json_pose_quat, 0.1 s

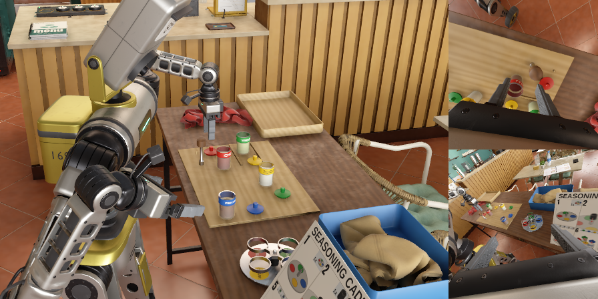R 234 -266 370, 47 74 -48, 80 -59 -11, 110. L 198 506 142, 0 -1 -100, -38 93 -1, 52. Base. Camera 416 -1182 949, -9 89 -46, 99 11 2
{"right": {"position": [0.234, -0.266, 0.370], "rotation": [0.272, -0.781, -0.362, -0.430], "gripper": 0.110}, "left": {"position": [0.198, 0.506, 0.142], "rotation": [0.000, -0.193, 0.981, -0.006], "gripper": 0.052}, "base": [0.000, 0.000, 0.000]}

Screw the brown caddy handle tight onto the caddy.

{"right": {"position": [0.235, -0.266, 0.370]}, "left": {"position": [0.175, 0.520, 0.136], "rotation": [-0.004, -0.185, 0.983, -0.001]}}
